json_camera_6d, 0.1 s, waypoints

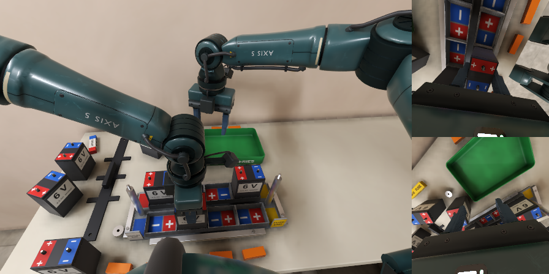R 15 -28 535, 0 75 66, 95 21 -23, 67. L -34 159 421, 0 75 67, 8 66 -74, 47. Base. Head -10 42. Camera 486, 0 -74 -67
{"right": {"position": [0.015, -0.028, 0.535], "rotation": [0.314, -0.628, 0.713, 0.950, 0.208, -0.234], "gripper": 0.067}, "left": {"position": [-0.034, 0.159, 0.421], "rotation": [0.997, -0.052, 0.066, 0.083, 0.664, -0.743], "gripper": 0.047}, "base": [0.000, 0.000, 0.000], "head": [-0.175, 0.733]}

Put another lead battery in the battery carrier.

{"right": {"position": [-0.014, -0.027, 0.531], "rotation": [0.313, -0.629, 0.711, 0.950, 0.209, -0.234], "gripper": 0.067}, "left": {"position": [-0.034, 0.158, 0.420], "rotation": [0.996, -0.053, 0.068, 0.086, 0.665, -0.742], "gripper": 0.037}, "base": [0.000, 0.000, 0.000], "head": [-0.175, 0.733]}
